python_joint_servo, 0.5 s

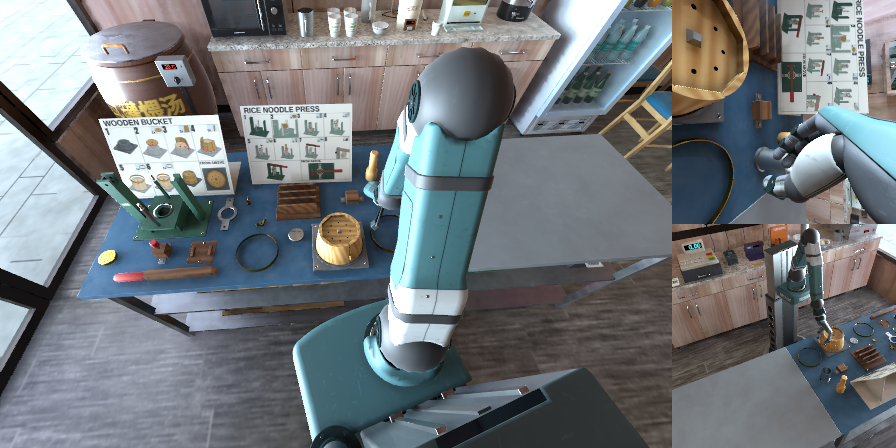R joints 21 23 138 -23 -50, 476 -177 160, 8 -53 -85, 95 29 -9, 21, tips 15 28 125, 21 64 126, 4 64 126. Torso joints 654. Base. Head -19 56. Camera 7 149 835, 53 -19 -83, -33 -94 0
arm.servo_j([0.368, 0.394, 2.410, -0.410, -0.877])
arm.gripper.move(0.021)
arm.move_thumb(0.015, 0.028, 0.125)
arm.move_index(0.021, 0.064, 0.126)
arm.move_middle(0.004, 0.064, 0.126)
torso.move(0.654)
base.move(0.000, 0.000, 0.000)
head.move(-0.337, 0.970)

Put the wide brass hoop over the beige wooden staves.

arm.servo_j([0.536, 0.620, 2.320, -0.758, -0.141])
arm.gripper.move(0.008)
arm.move_thumb(0.015, 0.037, 0.122)
arm.move_index(0.021, 0.056, 0.124)
arm.move_middle(0.004, 0.060, 0.124)
head.move(-0.336, 0.971)
